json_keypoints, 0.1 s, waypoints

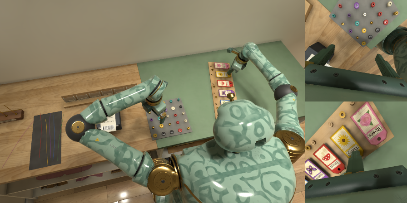R 657 -357 38, 11 12 -99, 75 -67 0, 0. L 400 201 184, 0 -1 -100, -86 -50 0, 110. Base. Camera 16 305 964, 49 -13 -86, -21 -98 2
{"right": {"points": [644.1, -372.0, 156.2, 649.7, -350.5, 37.9, 664.6, -363.9, 37.9]}, "left": {"points": [399.6, 202.2, 303.8, 343.6, 168.7, 183.9, 455.9, 234.3, 183.7]}, "base": [0.0, 0.0, 0.000]}

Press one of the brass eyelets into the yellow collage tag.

{"right": {"points": [642.6, -372.8, 153.9, 648.7, -350.7, 35.7, 664.0, -364.3, 35.7]}, "left": {"points": [399.8, 202.2, 303.8, 343.9, 168.3, 184.0, 455.6, 234.8, 183.6]}, "base": [0.2, -0.3, 0.000]}
